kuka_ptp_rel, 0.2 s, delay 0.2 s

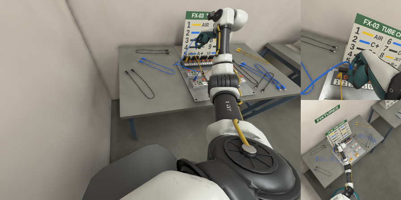R joints 65 51 62 44 -85 12, 581 -621 149, 14 27 -95, 87 -49 -1, 2, tips 18 34 106, 18 58 108, 7 45 62, -10 43 56, -22 42 50. Torso joints 208. Base. Head -27 48. Camera 142 -41 486, 46 -30 -84, -45 -89 7

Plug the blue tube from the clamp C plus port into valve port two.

PTP_REL {A1 -7.60, A2 3.02, A3 0.13, A4 10.49, A5 8.64, A6 2.49}
GRIP(0.0)
SET_thumb({thumb_x -0.1, thumb_y 1.6, thumb_z -0.5})
SET_index({index_x 0.3, index_y -1.5, index_z -0.5})
